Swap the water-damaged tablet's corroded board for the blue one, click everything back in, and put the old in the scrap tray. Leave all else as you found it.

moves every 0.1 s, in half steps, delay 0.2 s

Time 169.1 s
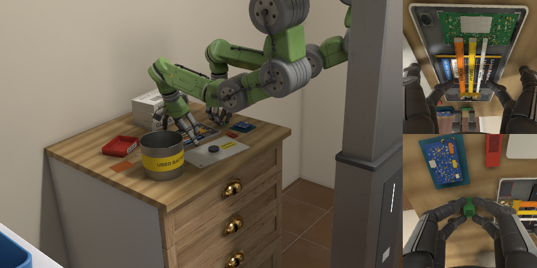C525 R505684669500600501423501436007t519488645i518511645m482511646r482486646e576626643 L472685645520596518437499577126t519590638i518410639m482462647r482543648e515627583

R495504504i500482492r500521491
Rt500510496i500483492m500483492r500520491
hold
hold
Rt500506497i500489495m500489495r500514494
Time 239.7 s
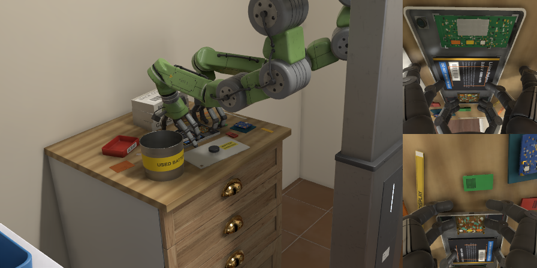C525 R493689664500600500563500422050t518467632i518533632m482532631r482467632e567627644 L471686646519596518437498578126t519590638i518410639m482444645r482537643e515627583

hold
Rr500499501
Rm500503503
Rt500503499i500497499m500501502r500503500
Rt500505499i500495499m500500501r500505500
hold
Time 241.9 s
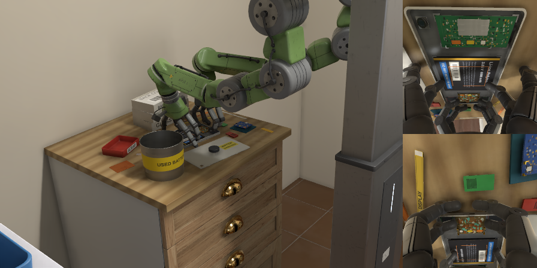C525 R493689664499600500563500423013t518481631i518510631m482532630r482469631e567627644 L471686646519596518437498578126t519590638i518410639m482444645r482537644e515627583

Rt500502500
hold
Rt500502499
Rt500502499
hold
hold
Rt500501500
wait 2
Rt500501500
hold
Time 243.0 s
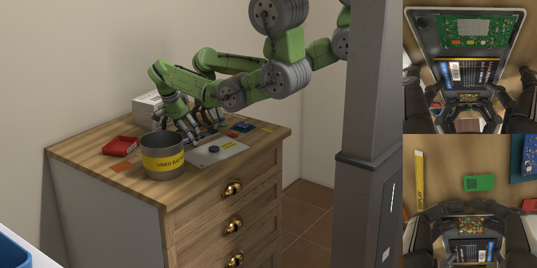C525 R493689664499600500563500423008t518486630i518509631m482532630r482469631e567627644 L471686646519596518437498578126t519590638i518410639m482444645r482537644e515627583

hold
hold
Rt500501500
Rt500498499i500496498m500495500r500505499
Rt500499499i500494497m500494499r500506498
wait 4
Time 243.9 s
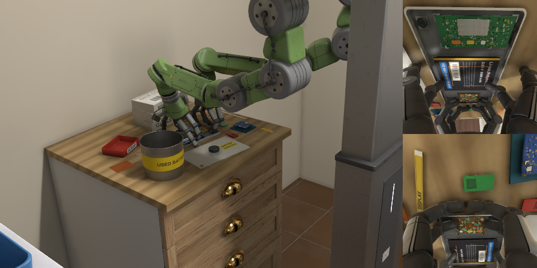C525 R493689664499600500563500423003t518484629i518504628m482532629r482469630e567627644 L471686646519596518437498578126t519590638i518410639m482444645r482537644e515627583

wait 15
R500504500
R500498500
R500494500
R500492500t500501500m500494499r500507498
R497490500t500501499i500499499m500493498r500509497
R497490500t500503499i500498499m500494499r500509498
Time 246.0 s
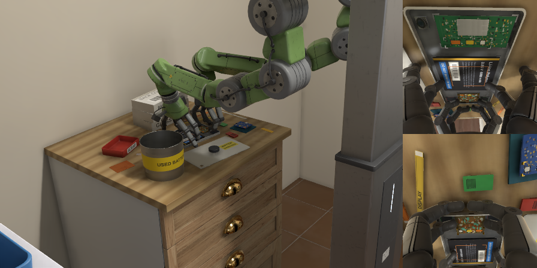C525 R493688664500600500564500423003t518485629i518504628m482529629r482470630e567627644 L471686646520596518437498578126t519590638i518410639m482444645r482536643e515627583

R498490501t500503499m500494499r500506499
R500490500t500498502i500506503m500500502r500499502
R498486501t500501502m500498502r500502502
R498482501i500507503m500497502r500502502
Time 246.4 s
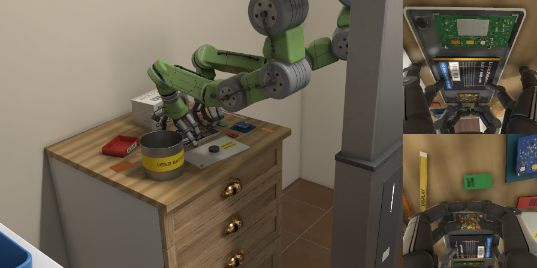C525 R493686664500600500564500423003t518486629i518505628m482523629r482478629e567626643 L471686646520596518437498578126t519590638i518410639m482444645r482537643e515627583

R498486501t500503501r500504501
Rt500504501m500495501r500504501
Rt500503500m500495500r500505500
Rm500495500r500505500
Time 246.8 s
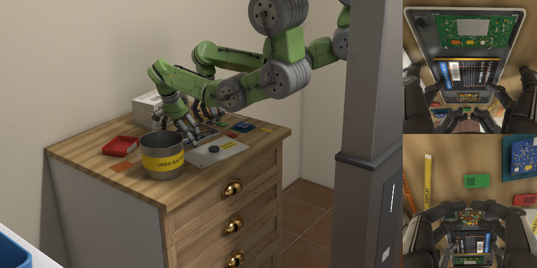C525 R493683664500600500564500423004t518489631i518510630m482519631r482482631e567625644 L471686646520596518437498578126t519590638i518410639m482444645r482537643e515627583

Rm500495500r500505500
Rm500495500r500505500
Rm500495500r500505500
R497502502t500504497i500492496m500492496r500508496
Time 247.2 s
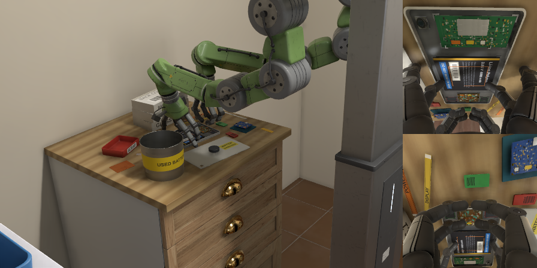C525 R493683664500600500564500423003t518491630i518510630m482514631r482487631e567625644 L471686646520596518437498578126t519590638i518410639m482444645r482537643e515627583

Rt500514490i500478485m500479485r500521485
Rt500502499i500496498m500496498r500504498
Rt500497502i500505502m500503503r500496503
Rt500496503i500506503m500504504r500495504
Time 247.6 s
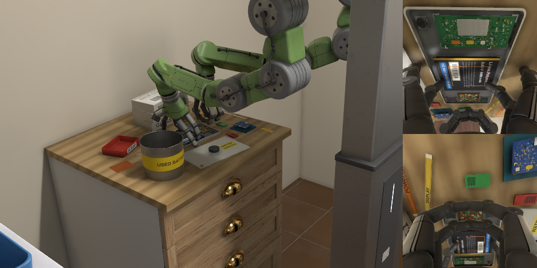C525 R493683664500600500564500423000t518493629i518505628m482506627r482494627e567625644 L471686646520596518437498578126t519590638i518410639m482444645r482537643e515627583

Rt500492502i500510502m500508503r500491503
R499504498t500488501i500513501m500512501r500488501
R499506498t500484500i500516500m500516500r500484500
R498506501t500483500i500518500m500518500r500482500
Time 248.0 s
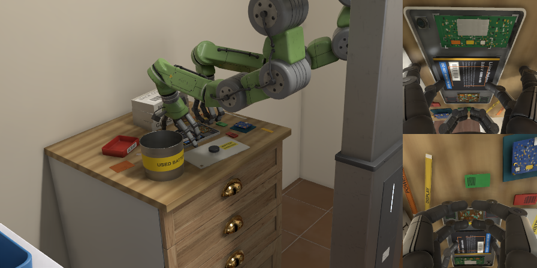C525 R493684664500600500564500423018t518483631i518516631m482516631r482484631e567625644 L471686646520596518437498578126t519590638i518410639m482444645r482537643e515627583

R498506501t500486502i500514502m500515502r500485502
R498506501t500492501m500510501
R500506500i500504501
hold
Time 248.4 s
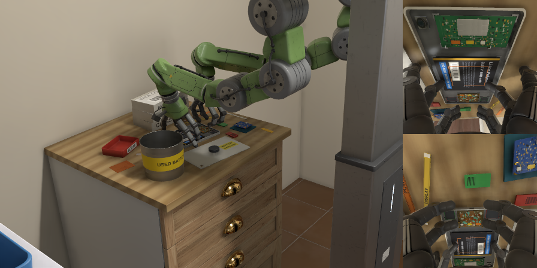C525 R493685664500600500564500423048t518468632i518531632m482531632r482469632e567625644 L471686646520596518437498578126t519590638i518410639m482444645r482537643e515627583

hold
hold
R498510501
R498518501
R500518500
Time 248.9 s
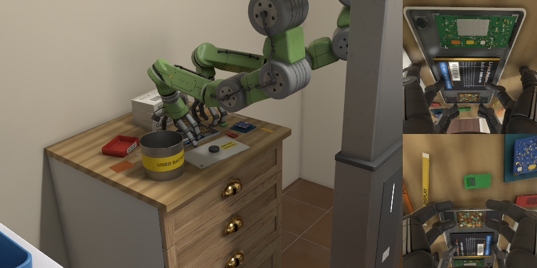C525 R493686664500600500564500423050t518467632i518533632m482533632r482467632e567626644 L471686646520596518437498578126t519590638i518410639m482444645r482537643e515627583

R500514500
R500512500
R498510501
R498512501m500500501
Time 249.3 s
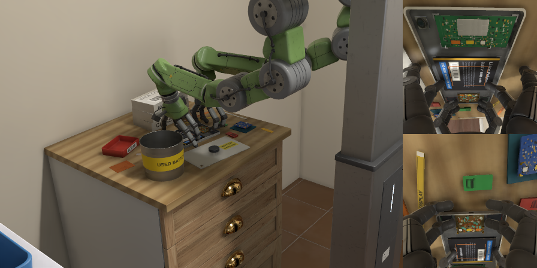C525 R493689664500600500564500423050t518467632i518533632m482533631r482467632e567627643 L471686646520596518437498578126t519590638i518410639m482444645r482537643e515627583

R498514501
hold
Rm500500502
Rm500500503
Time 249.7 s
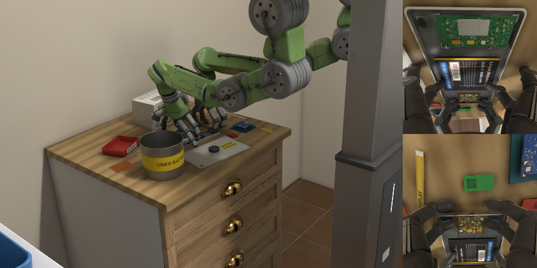C525 R493689664499600500564500423050t518467632i518533632m482532631r482468631e567627644 L471686646519596518437498578126t519590638i518410639m482445645r482537644e515627583

Rr500498501
Rt500503498i500497498m500497501r500502499
Rt500505498i500495498m500495500r500504499
Rt500505499i500495499m500498500
Ri500495500m500500501r500504500
Rt500506500i500495500r500501499
Ri500495500m500500501r500501500
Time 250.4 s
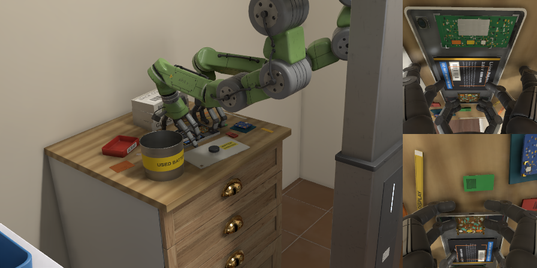C525 R493689664499600499564500423040t518472631i518528630m482531630r482469631e567627644 L471686646519596518437498578126t519590638i518410639m482445645r482537644e515627583

Ri500495500r500500499
Ri500495500m500500501r500500501
Ri500495500r500500501
R500510500i500495500r500500501
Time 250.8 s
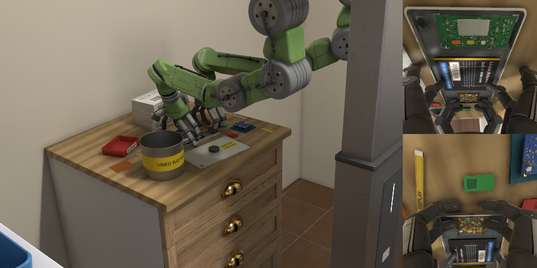C525 R493689664499600499564500423029t518477630i518522630m482532629r482469630e567627644 L471686646519596518437498578126t519590638i518410639m482445645r482537644e515627583

Rt500501500i500495500
Ri500495500
Rt500501500i500495500
Rt500502500i500495500
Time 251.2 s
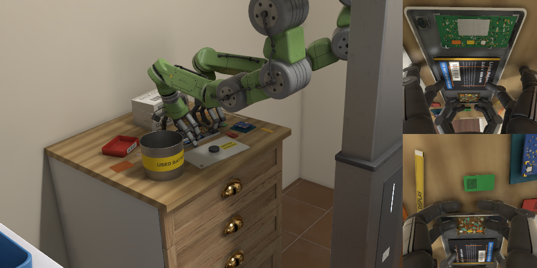C525 R493689664499600500564500423024t518478630i518517630m482532629r482469630e567627644 L471686646519596518437498578126t519590638i518410639m482445645r482537644e515627583

Ri500495500
Ri500496500
Rt500502500
hold
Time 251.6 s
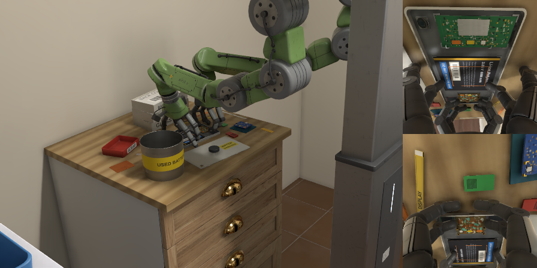C525 R493689664499600500564500423016t518480630i518511630m482532629r482469630e567627644 L471686646519596518437498578126t519590638i518410639m482445645r482537644e515627583

Rt500502500
Rt500502500
hold
Rt500502500
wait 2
Rt500501500
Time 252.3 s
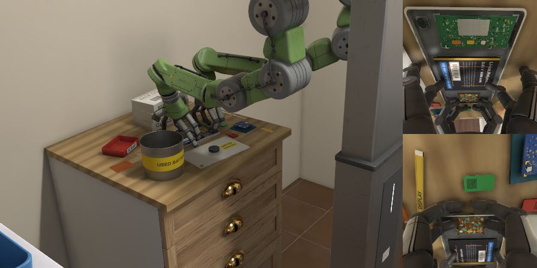C525 R493689664499600500564500423010t518484631i518510630m482532629r482469630e567627644 L471686646519596518437498578126t519590638i518410639m482445645r482537644e515627583

Rt500501500
hold
Rt500499499i500495498m500495500r500506499
Rt500508494i500483489m500480493r500520492
Rt500517487i500472476m500467482r500533481
Rt500519486i500473475m500463478r500536477
Rt500514491i500480483m500465480r500535479
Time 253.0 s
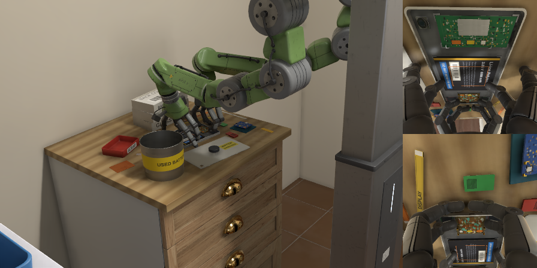C525 R493689664499600500564500423000t518488627i518501625m482532629r482469630e567627644 L471686646519596518437498578126t519590638i518410639m482445645r482537644e515627583

Rt501510496i500484488m500469485r500531484
Rt501506498i500489492m500474489r500526488
Rt501502499i500494495m500480493r500520492
Rt500497501i500499498m500487497r500513496
Rt500493503i500505502m500493500r500506499
